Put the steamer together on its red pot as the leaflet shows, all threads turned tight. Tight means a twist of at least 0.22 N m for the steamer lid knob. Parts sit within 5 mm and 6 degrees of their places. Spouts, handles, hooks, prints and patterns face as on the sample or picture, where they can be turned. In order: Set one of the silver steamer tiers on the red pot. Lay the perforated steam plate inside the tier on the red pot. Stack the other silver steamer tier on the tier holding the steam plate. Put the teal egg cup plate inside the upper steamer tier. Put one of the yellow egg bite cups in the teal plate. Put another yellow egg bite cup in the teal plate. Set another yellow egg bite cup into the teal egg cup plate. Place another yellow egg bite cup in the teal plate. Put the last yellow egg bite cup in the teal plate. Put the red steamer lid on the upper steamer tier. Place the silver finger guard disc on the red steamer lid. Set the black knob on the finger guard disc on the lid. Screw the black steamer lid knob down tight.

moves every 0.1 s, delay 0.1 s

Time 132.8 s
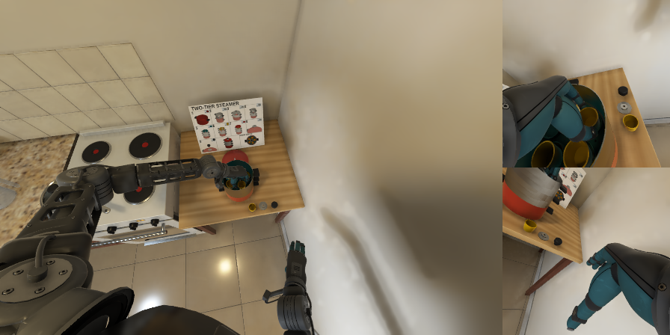C563 R542690245520598509523486596096t515488623i521606624m504606625r487607622e540630128 L490694325512597478414499449020t515478625i514431626m507456565r490458557e389609289 E525563

Lt500496499i501504499
L500500500t501500500i500501500
L500499500t501502500i500498500
L500498500t501504500i500496500
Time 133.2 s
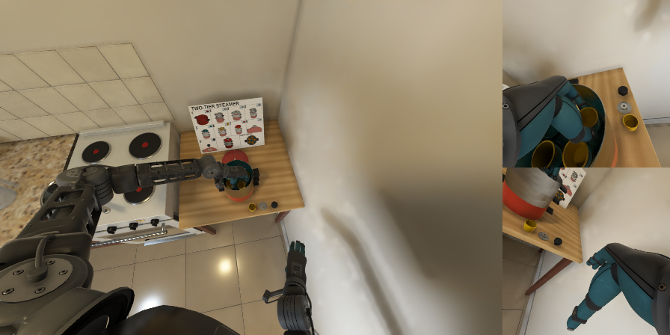C563 R542690245520598509523486596096t515488623i521606624m504606625r487607622e540630128 L490694325512597478414499449022t515480624i515430626m507456565r490458557e389609289 E525563

L500497500t500508500i500490499m500500502r500501502
L500493500t500506500m500501506r500501505
L501484500501500501500t499502500i500496500m500500506r500501506
L501474500501499501500t500499500m499500506r500501505
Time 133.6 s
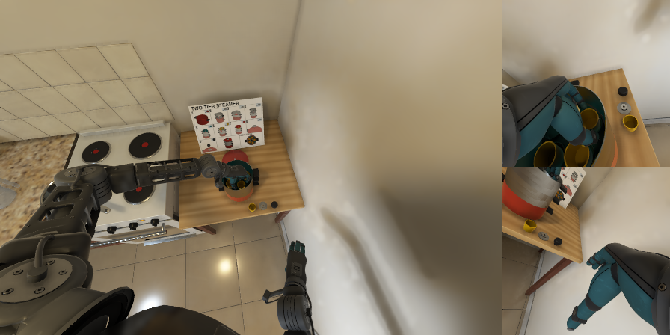C563 R542690245520598509523486596096t515488623i521606624m504606625r487607622e540630128 L490692325511597478414499450033t515486624i514421625m507457569r490459561e389608289 E525563

L503468497502498502500m499500504r500501504
L506467491503497503500t500499500
L513477479505496504500
L520490470506495505500m500500501
